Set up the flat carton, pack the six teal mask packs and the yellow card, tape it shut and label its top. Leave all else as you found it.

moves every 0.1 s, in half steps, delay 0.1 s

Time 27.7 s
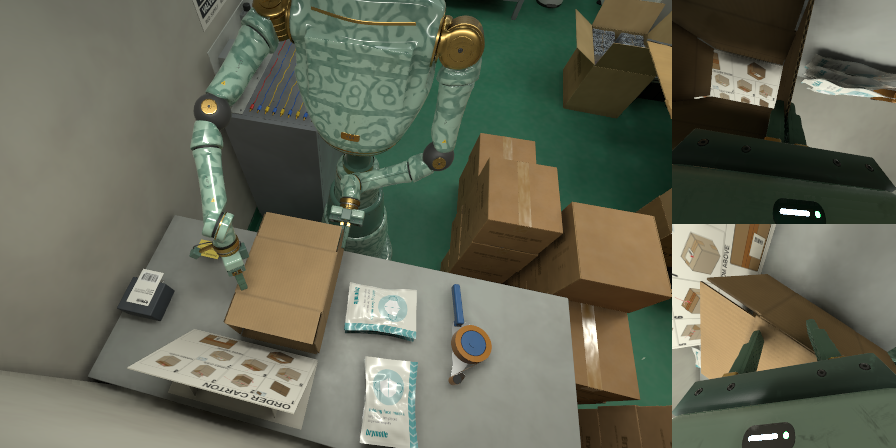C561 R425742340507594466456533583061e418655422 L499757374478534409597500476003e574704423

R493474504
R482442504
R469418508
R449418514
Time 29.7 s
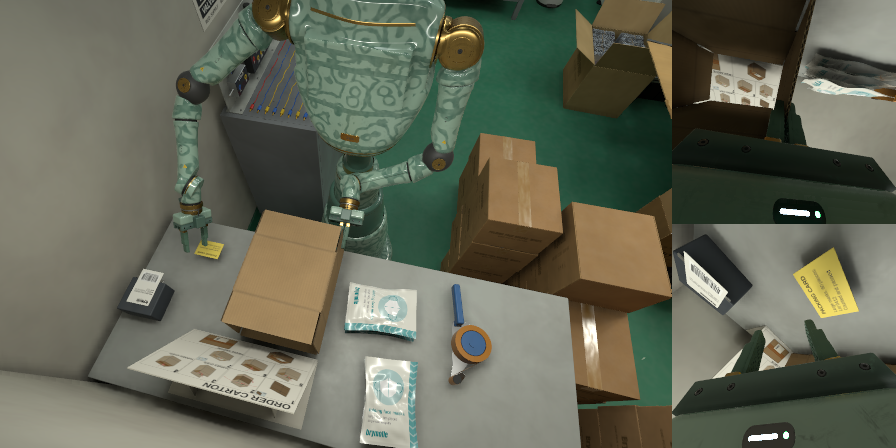C561 R377760377493577436561554558056e393667461 L499757373478534408597499476003e574704423

R514506562482534476500
R519504568479534473500
R526500572478536472500
R539494577475540466500
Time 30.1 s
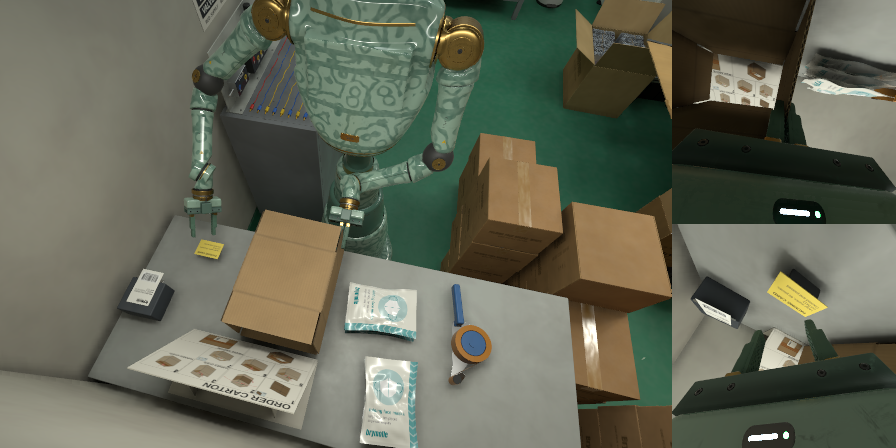C561 R381761390489569428582547533056e396678483 L499757373478534408597499476003e574704423

R549488581472542463500e597562627
R562478577471542462500e619558618
R573472568471540462500e634550602
R586466550471536459500e645542579
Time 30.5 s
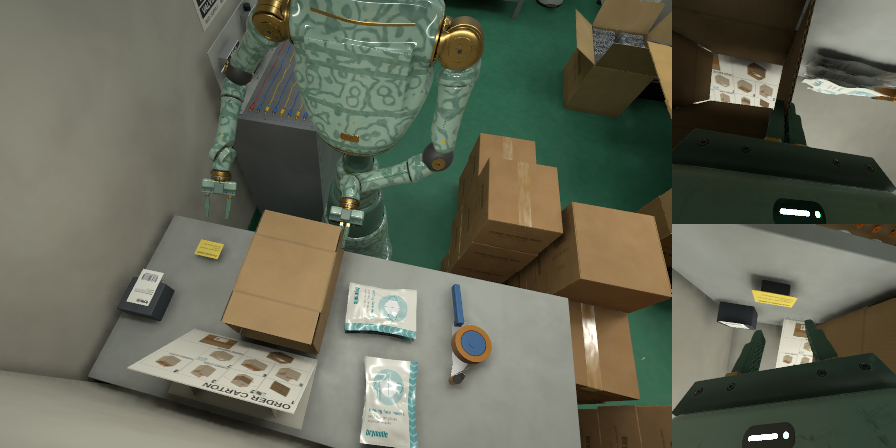C561 R394756407484556419597523496056e421692513 L499757373478534408597499476003e574703423

R596464532471532462500e655538555
R603460511476522476500e658530530
R609460491479512490500e650522507
R609462474482506498500e630514490
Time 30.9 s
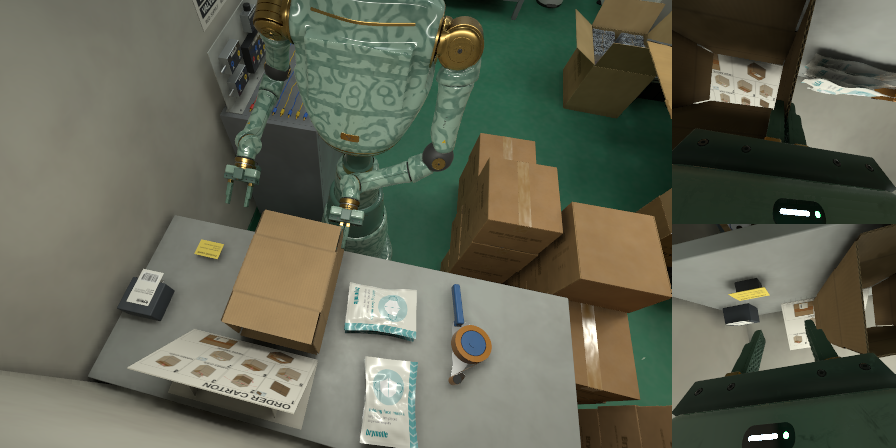C561 R412749411480546414598503479056e445697521 L499757373478534408597499476003e574704423

R606464460486504503500e612508480
R604466451489502503500
R591468450490500501500
R555480468493500501500e543500481
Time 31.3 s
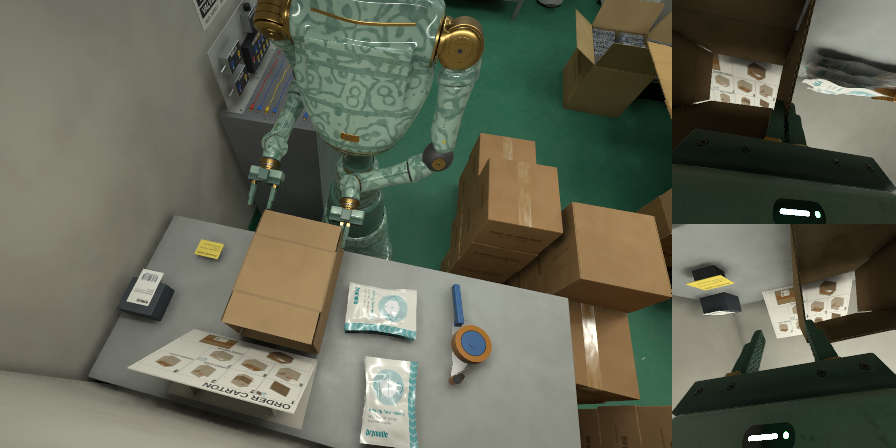C561 R433742403477538410597502476056e470699517 L499757373478534408597499476003e574704423

hold
hold
hold
hold
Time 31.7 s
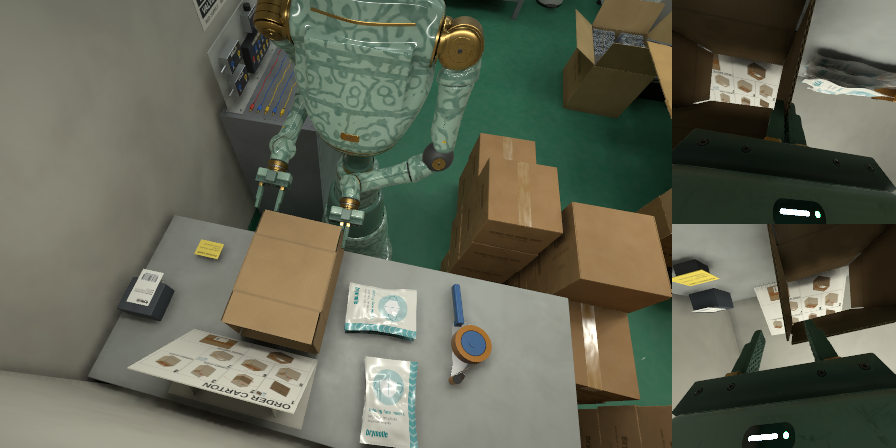C561 R437740401477536410597502476056e476699515 L499757373478534408597499476003e574704423

R507530499497498497500
R509558497496498496500
R497556483
R490534465
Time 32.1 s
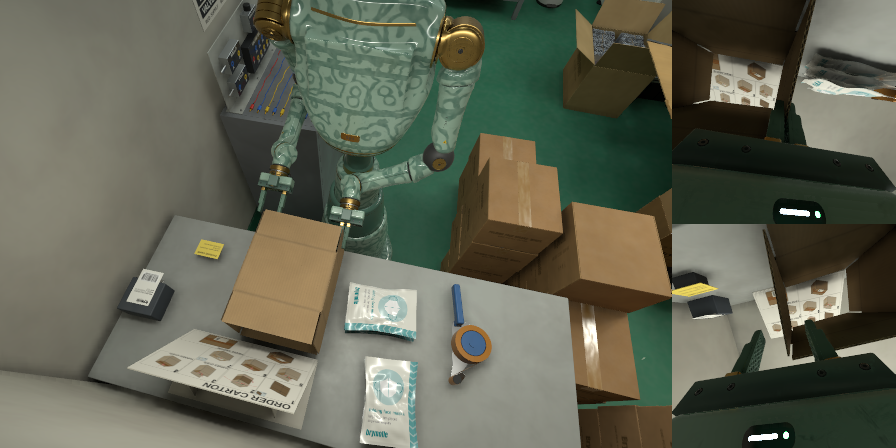C561 R439748400478534409597500477056e470700514 L499757373478534408597499476003e574704423

R489520449
R491516450
R493510470
R497504491
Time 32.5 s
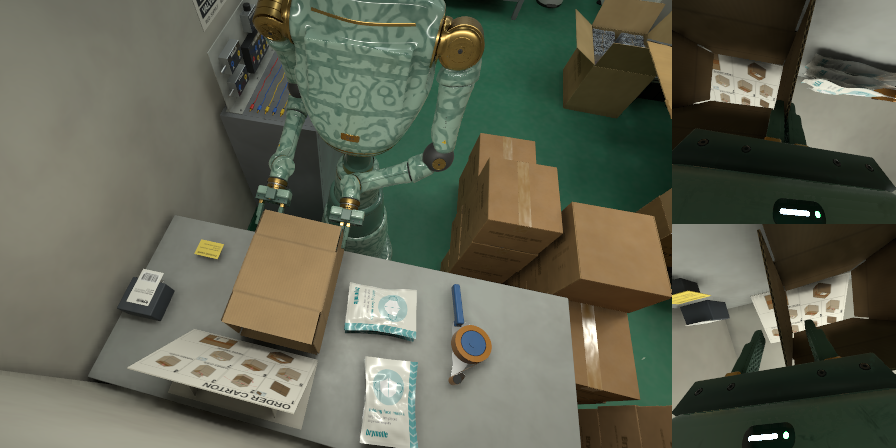C561 R436753390478534409597500477056e466704505 L499757373478534408597499476003e574704423

hold
R501500501500500500460
R500500500500500500460
R500500500500500500460
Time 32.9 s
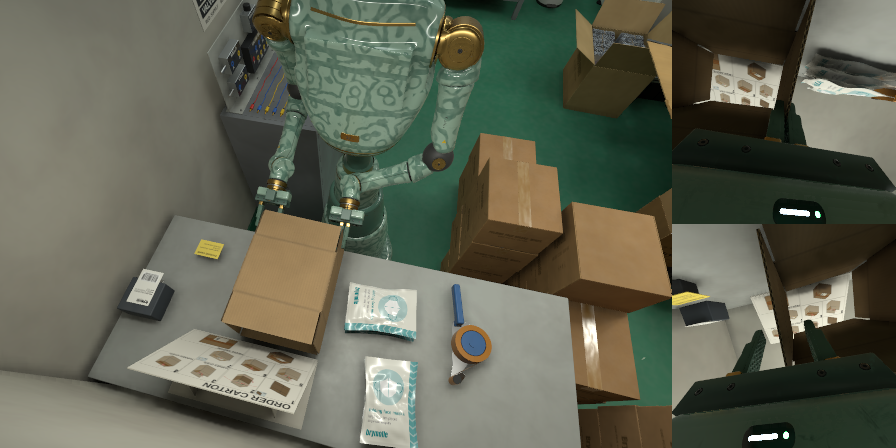C561 R436753390478534409597500477024e466704504 L499757373478534408597499476003e574704423

R500498500500500500476
hold
hold
hold
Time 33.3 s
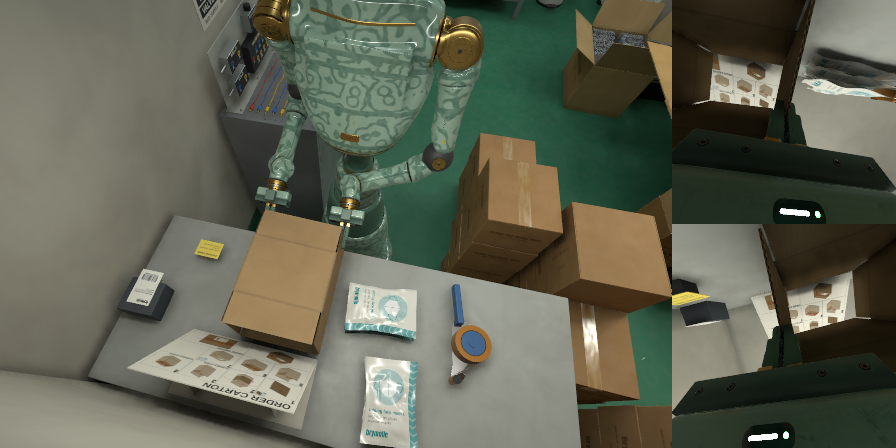C561 R436753390478534409597500476003e466704504 L499757373478534408597499476003e574704423

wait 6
R500500500500498500540
R500500500500498500540
R500500500500498500540
R500500500500500500521
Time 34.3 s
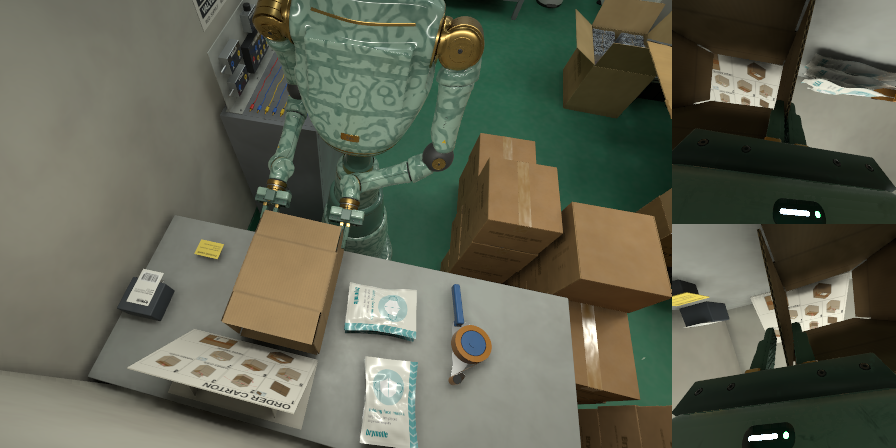C561 R436753390478534409597499477039e465704504 L499757373478534408597499476003e574704423

hold
hold
hold
hold
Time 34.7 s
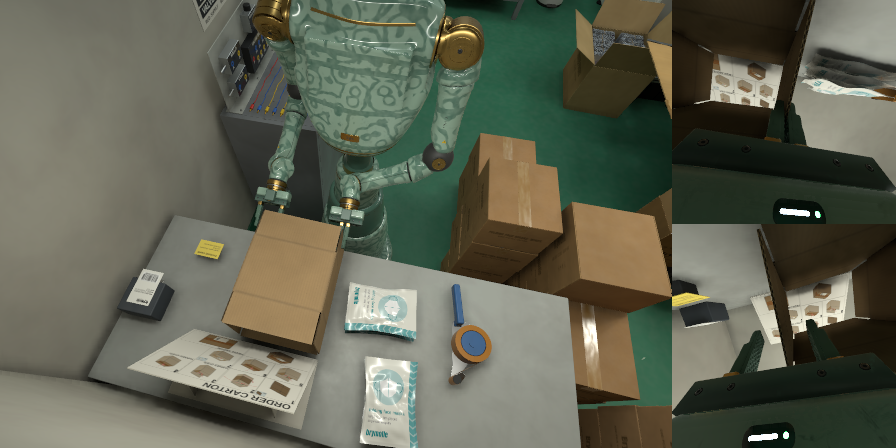C561 R436753390478534409597499477060e465705504 L499757373478534408597499476003e574704423

hold
R501496499
R501494499499498501500
R503492497496498501500
R501492496494500500500
R501490496494500500500
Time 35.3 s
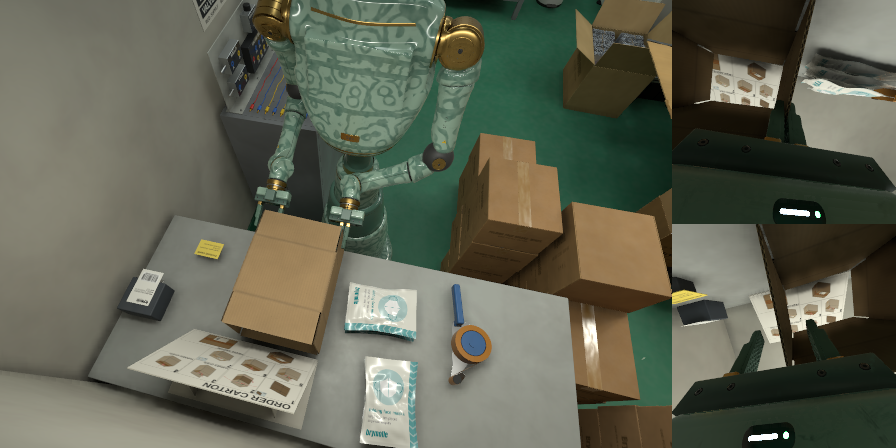C561 R436752390479533408597500477060e464705504 L499757373478534408597499476003e574704423

R500490497496500501500
R499494499e483500503
R497498500500502500500e479500504
R497504503e477500505
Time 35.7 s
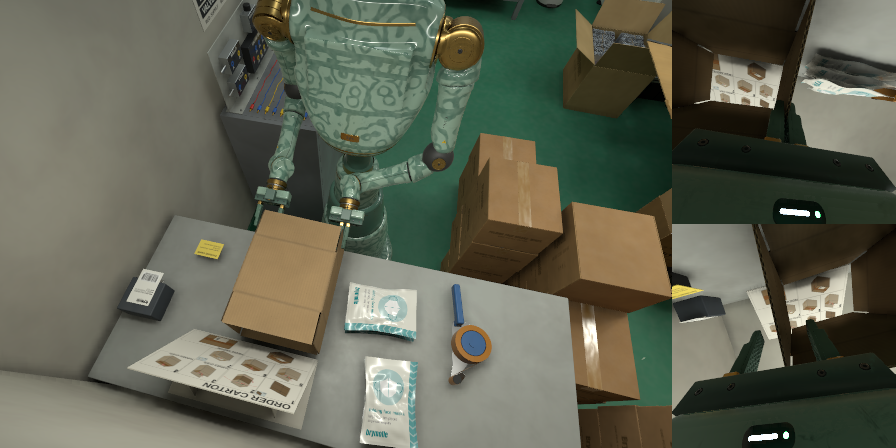C561 R436750389479530407597499477060e461704505 L499757373478534408597499476003e574703423

R497508506504502499500e479500504
R499508504506502500500e483500503
R500508503506500500500e487500501
R503508503504500499500e492500500
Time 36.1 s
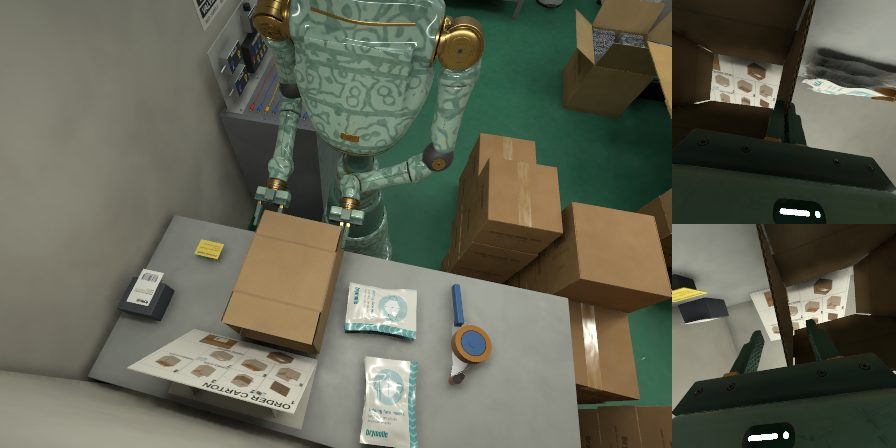C561 R436751389477532408597500476060e458704505 L499757373478534408597499476003e574704423

R500506503e494500500
Re497500500
Re499500501
Re499500501
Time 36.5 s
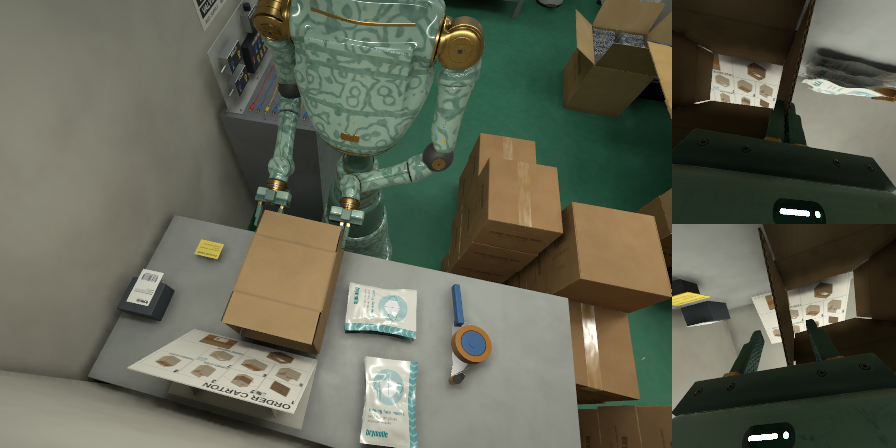C561 R436753390477534409597499476060e457704506 L499757373478534408597499476003e574704423

Re500500500
Re500500500
Re500500500
L500500500500500500500
Re475498503
Re442496501
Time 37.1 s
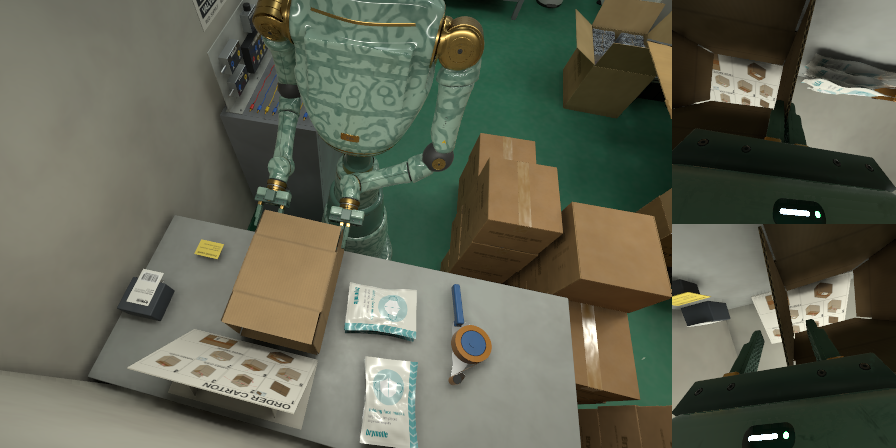C561 R436753390478534409597499476060e457704506 L499757373478533408597498476003e574704423

R499498499e419492498
Re412488491
Re411484484
Re414482475
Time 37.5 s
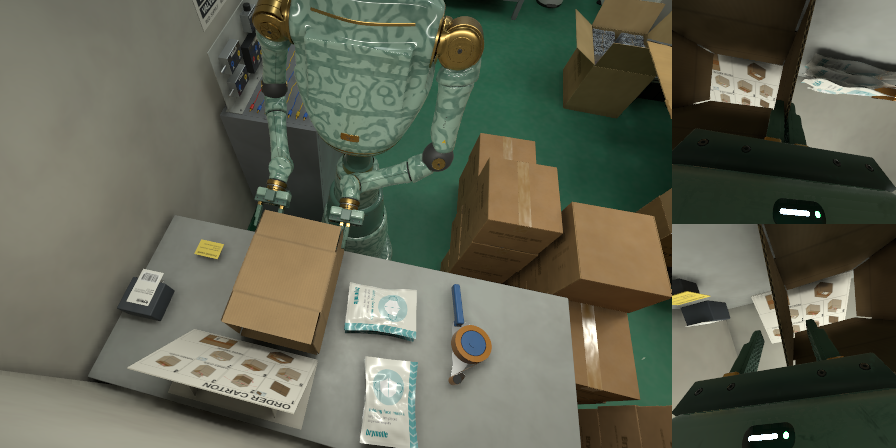C561 R436753390477534409597499476060e442703505 L499757373478534408597498476003e574704423

R500498500e418480468
Re424478463
Re430476457
R501500499e437474453
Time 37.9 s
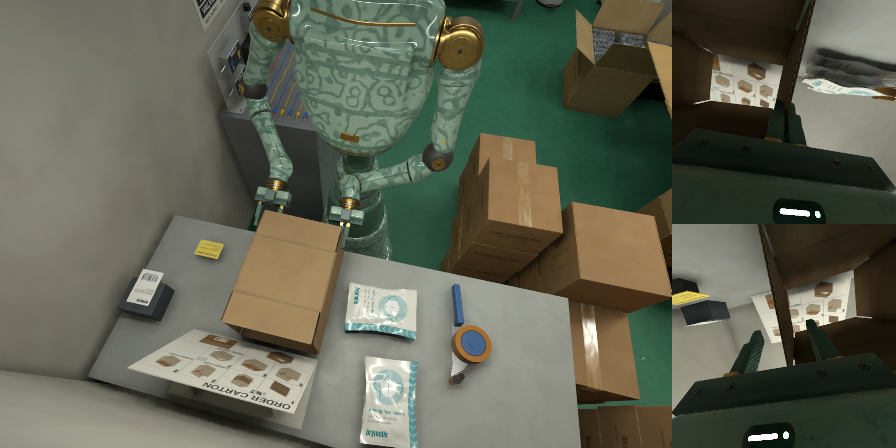C561 R436753390477534409597499476060e425699499 L499757373478534408597498476003e574704423

Re444474449
R501498499e450474446
Re454472444
R501498499500498500500e461472443
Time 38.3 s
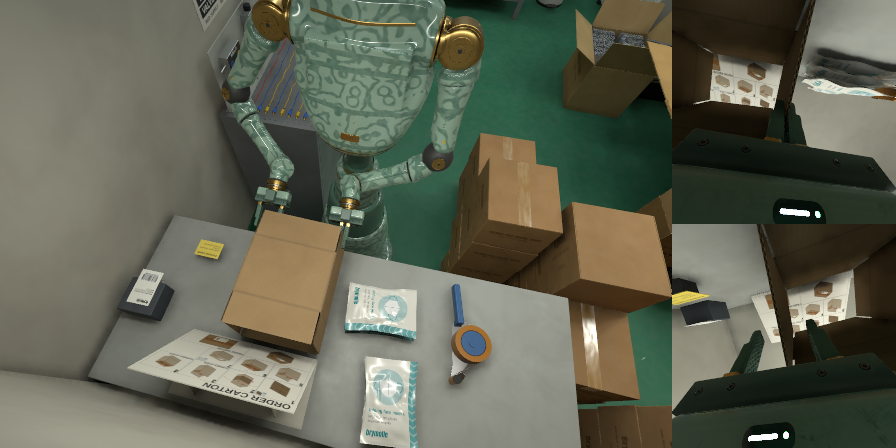C561 R436753390477534409597499476060e413694489 L499757373478533408597498476003e574704423

R500500500e471476447
R500500500e483486469
Re494496489
hold
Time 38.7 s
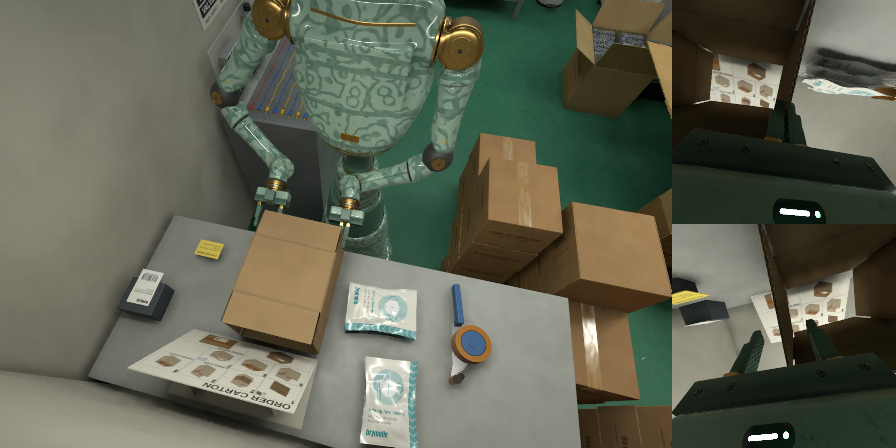C561 R436753390478534409597499476060e407689479 L499757373478533408597498476003e574704423

hold
R500500500500500500460
R500500500500500500460
R500498500500500500460
R500498500500500500479
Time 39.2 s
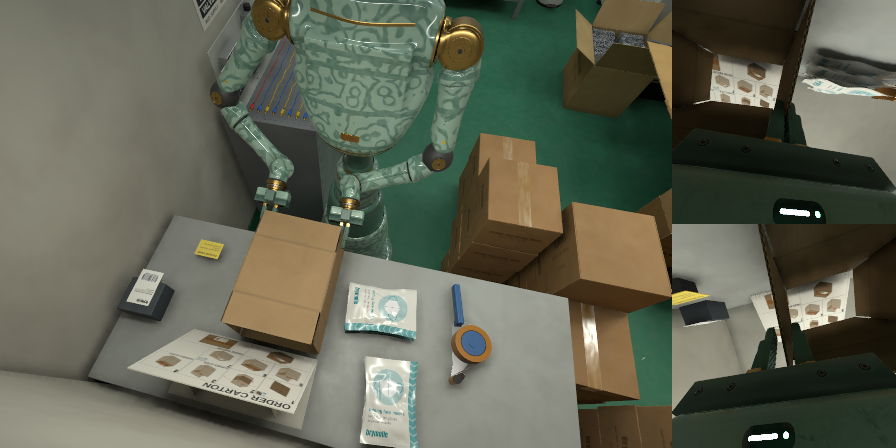C561 R436753390478534409597499476011e407689479 L499757373478534408597498476003e574704423

hold
hold
R501500501
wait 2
R501496499503500506500 L500494500503500506500
R506480497511500523500 L504474499514500523500
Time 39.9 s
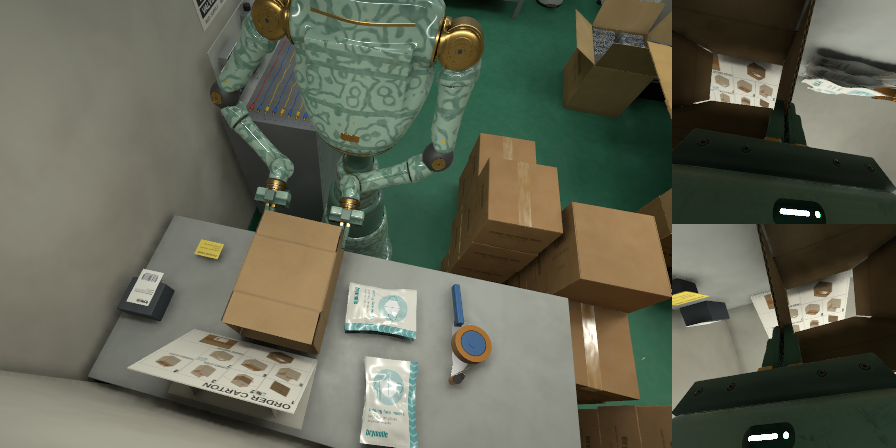C561 R436753390478534409597499476003e407689479 L499757373478533408597498476003e574704423

R510462496521498541500 L509452497524500541500
R513458496525496551500e499496482 L513446496528498551500
R513464496525494551500e504500476 L513448496526496553500
R510470496525492551500e509504477 L511454497526494553500e557484486
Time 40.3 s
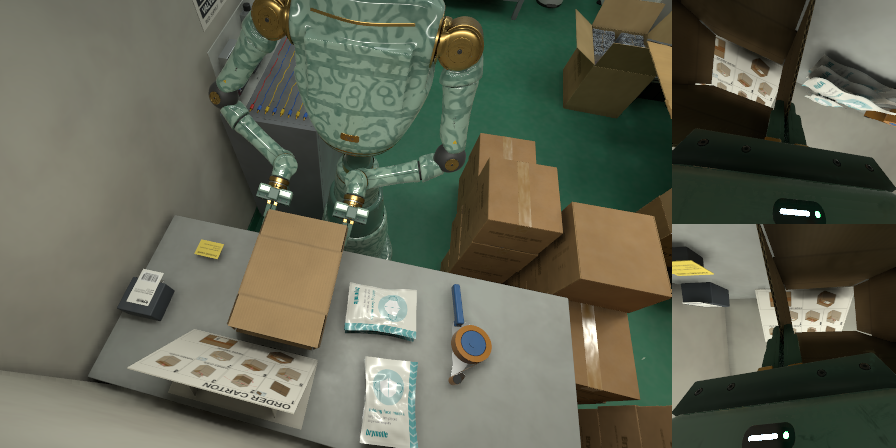C561 R437747389470541414594525479003e406688477 L500750373471541414595524479003e584702421

R507472496528492551500e512506477 L509456497526494553500e551484489
R509464494529490550500e509504475 L509454494528490551500e547484493
R509456494531488548500e506500475 L511450494531488548500
R509446494532486547500e502496473 L510446493532486547500
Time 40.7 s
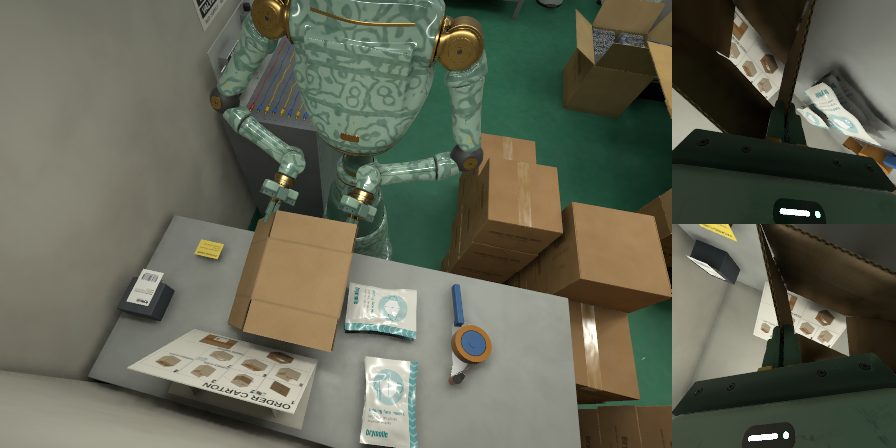C561 R439741389459546421580560493003e408689472 L502741372459546421580559493003e595699419

R504444493529486541500 L507446493531486543500e528494512
R500462497522488528500 L504454493521490530500e517500517
R499476499513496510500 L501466496511496511500e506502511
R493460496514506486500 L499450490511504489500e489496480
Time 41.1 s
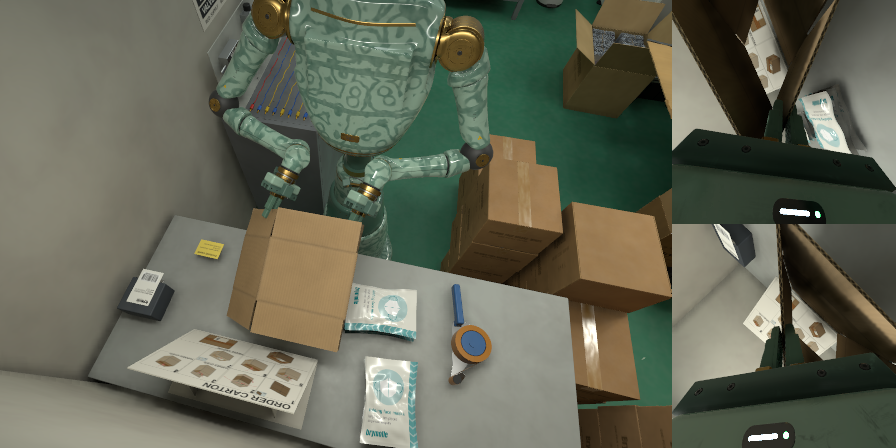C561 R441730387454551427562577514007e408688467 L504731371454552428563576515007e600698421

R490434487521514468500 L494426486519512470500e468490450
R489420483527518459500 L492412480524518459500e445484433
R490418479529522458500 L492412477526522458500e424480429
R490420476529526458500e522498445 L492418477529524458500e413474429
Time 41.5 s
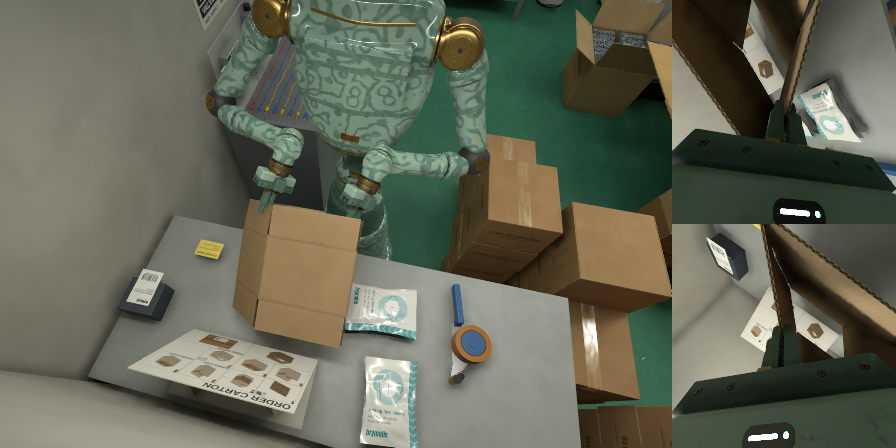C561 R440718385460570440578560518003e407686465 L503719369461570440578560519003e594696412

R490424473530530456500e526490430 L490426476530528456500e413456417
R492432469530532456500e504458418 L489434472530532459500e422434409
R493442465531534461500e471412411 L489442469531534461500e436416409
R493452462536534465500e458382412 L488454467536536465500e450400415
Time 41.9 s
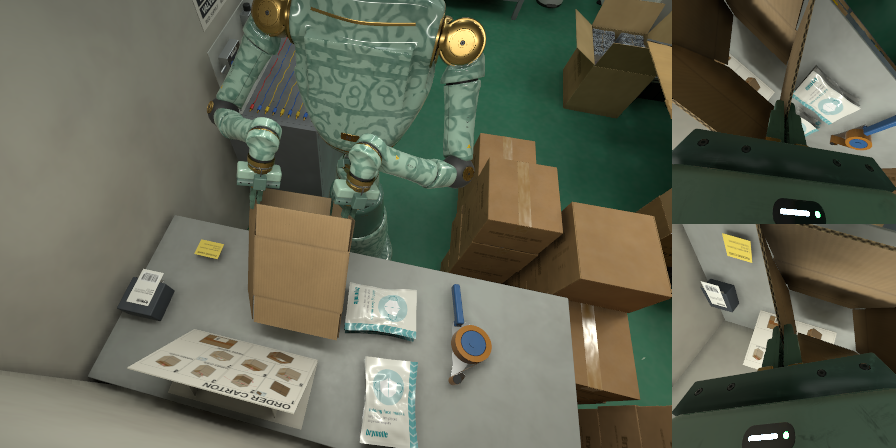C561 R438703380476591466595530511003e411682450 L502703364477591466595529512003e577686395

R493460462540534466500e477386422 L486462466541536471500e458388420
R496476459545532472500e509410424 L489478463545532475500e455394440
R499490456547528476500e533424422 L493490459547528479500e442412461
R500504458543522481500e550444428 L493504462545520486500e436440484
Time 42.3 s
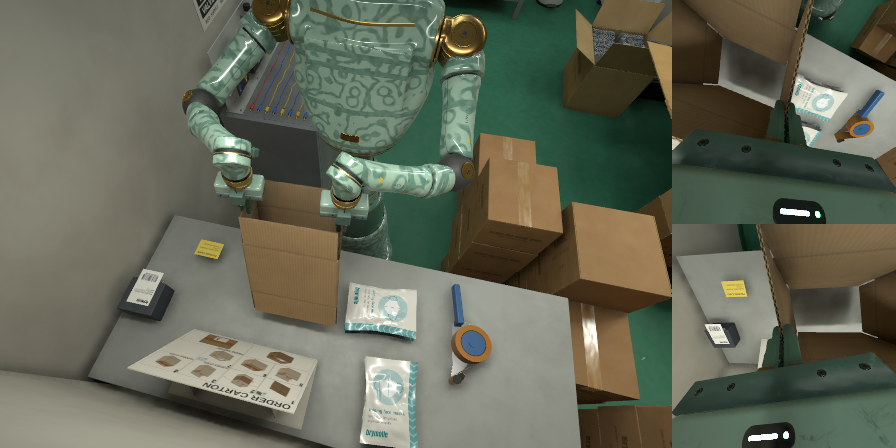C561 R436696370495600505599506489003e409656428 L499696355498600505599503490003e564660377

R500516463537516486500e563460435 L493516467538514490500e435456497
R503522469533510490500e577466438 L493522473533510493500e426462505
R504516482520506495500e560476458 L497514483523506497500e443474508
R504506493 Le477492505
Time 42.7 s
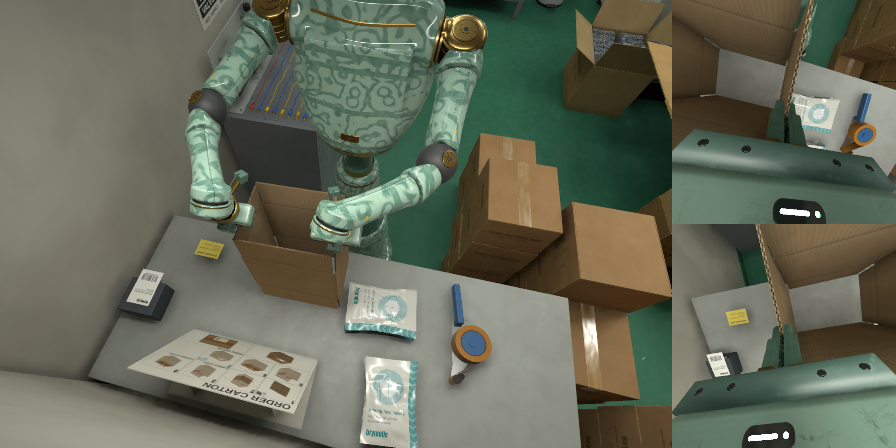C561 R435699363506594533598501479003e423647416 L499700348508594532598499480003e549651377

R506502500499502499500
hold
hold
R504518501 L497524503
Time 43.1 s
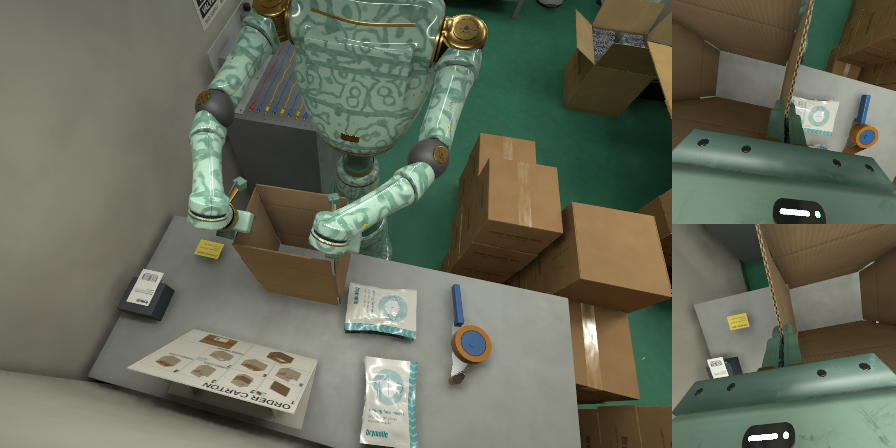C561 R435699362506594534598502478003e423647415 L499700348508594533598499479003e549651377

R504530501 L497542503
R506526503 L499534504
R506514503 L499514504
hold
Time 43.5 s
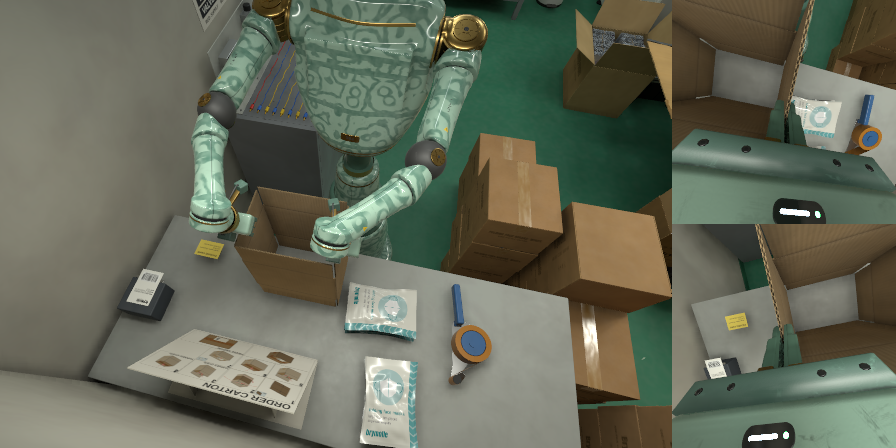C561 R435701362506594534598502478003e424649415 L499705348508594533598499479003e548653378

hold
R517514497492500489527 L479504504497500514527
R534512495483500477540 L466498508494500528540
R548510492476500470540 L457492511491498537540
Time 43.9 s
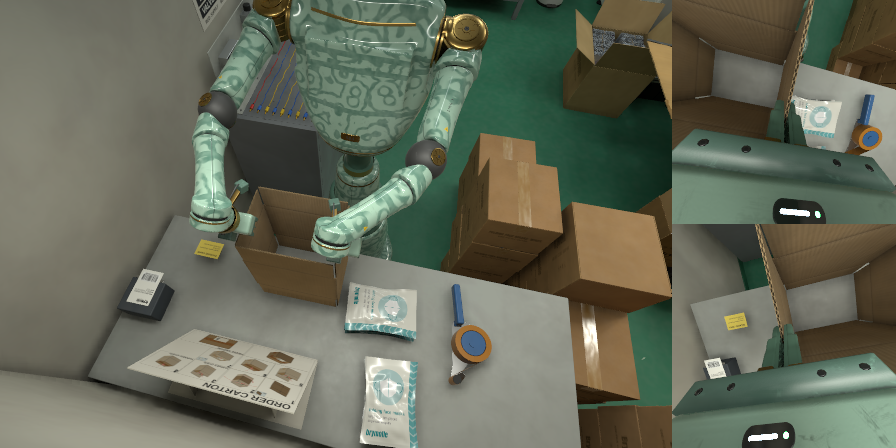C561 R437702362510595531598497478018e422651417 L497705348503595532598504479024e550656378

R540500492472502471517 L469488505488496537511
R540498495471504473500 L473488507487496535500
R537502495471506473500 L473492507484494535500
R541510493472508474500 L466504508484492535500
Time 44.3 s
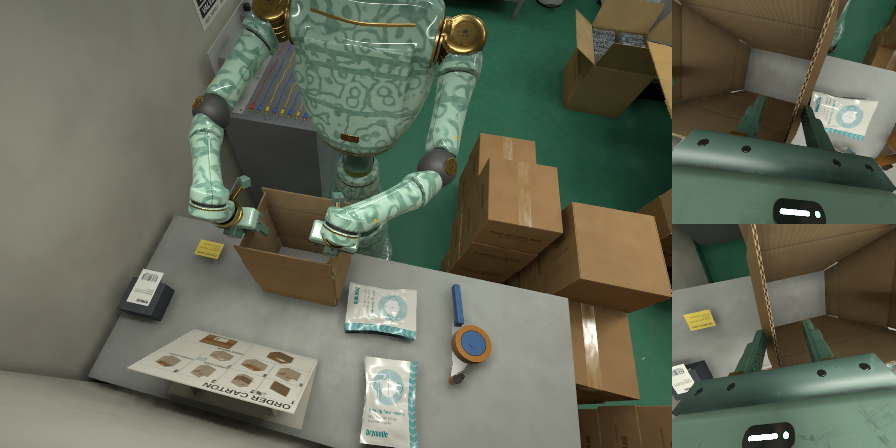C561 R444702360526595515595477479051e416656423 L491703349482595525595523479051e558662379

R544522493472508477496 L459518512484492532495
R544546493476506484500 L459544512486492523500
R537566495485506493480 L465566510489494511476
R516580499494504506500 L486578503492496497500
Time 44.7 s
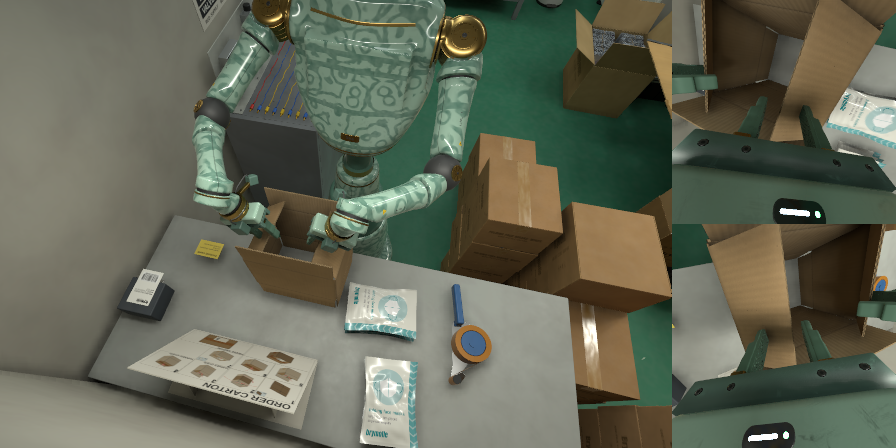C561 R452706358540592494589460480047e413666431 L484707351461591512589540480046e563672384

R496578501501500518481e524530504 L507576499494498483482
R476572507507500530500e523518497 L527572493493500470500
R470560510508500534493 L533560493492500466493
R460552511508500537500 L540552492492500463500
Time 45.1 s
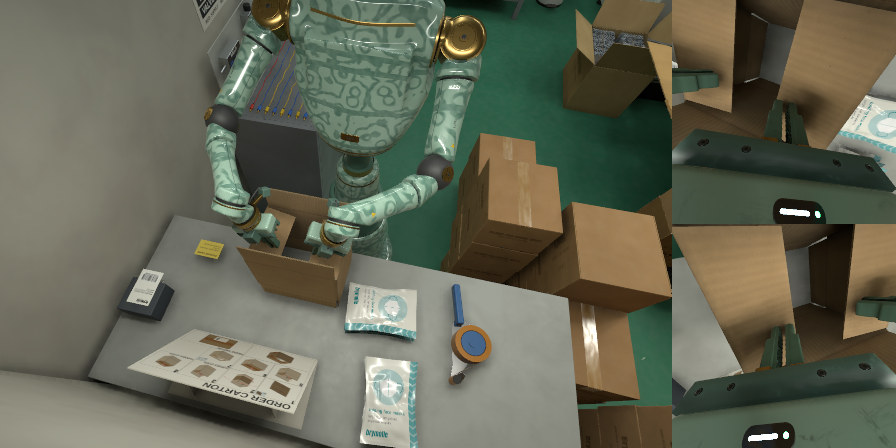C561 R452721358530595493593469480006e418673432 L483721351470595507593531479007e559676387

R460548511508500537500 L542548492490500462500
R459538510510500538500 L541540490492498460500
R466528508508500537500 L535528490492498463500
R479518504504500524500 L523516495496500476500
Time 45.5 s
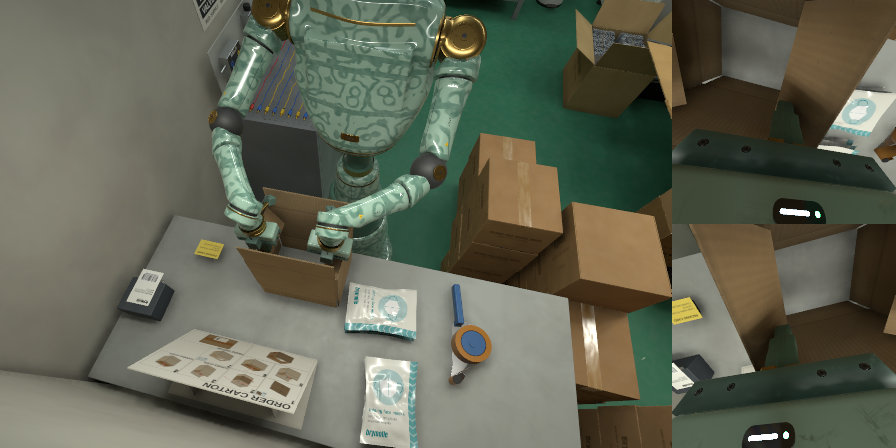C561 R444730360505600499597495478000e421672429 L491730349495600501597505478000e555674387

L510508499499500490500
hold
hold
R514498500499500487500 L487498504503500514500
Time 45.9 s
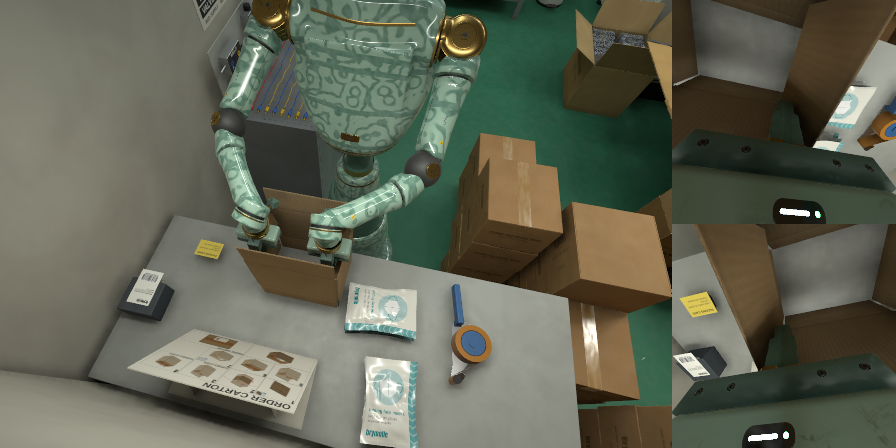C561 R442732360495600500597505478000e422672428 L494732348505600499597495478000e552673387

R530492496495500474500 L472488508507500527500
R538476493493500467500 L465472510507500533500
R535458493493500470500 L465454510507500530500
R521434496495498480500 L477430505504500521500
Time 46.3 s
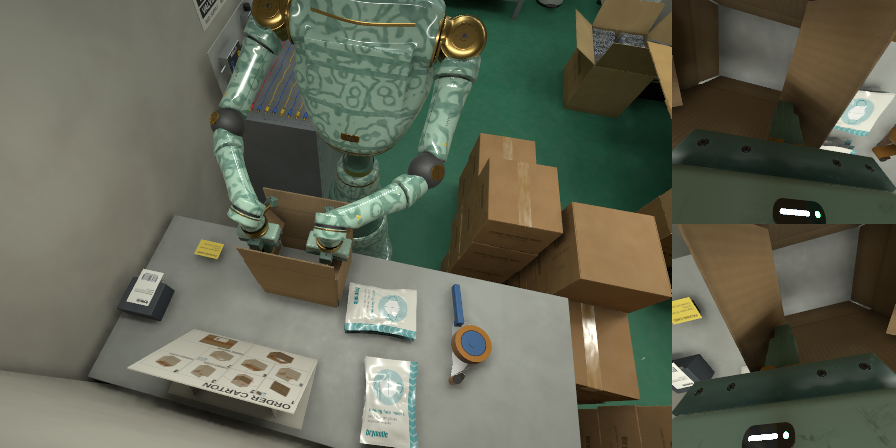C561 R448728359513599497597487478000e420673430 L488728350488599503597513478000e556675387

R507416499 L491412503
R496404504501500501500 L506404500500500500500
R489400506503500509500 L513402499499500490500
R487400504504500513500 L516402499497500486500
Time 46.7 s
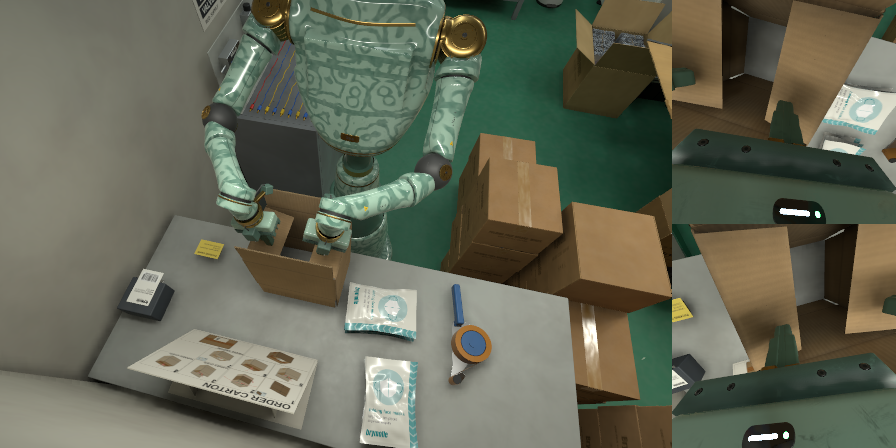C561 R449713358518598495596481479000e416668429 L486713350481598504596519479000e558671384

R487402504506500514500 L513402499499500484500
R490404504504500516500 L510406499499502484500
R491412503503500514500 L508414500497502486500
R496446501503500509500 L504446501
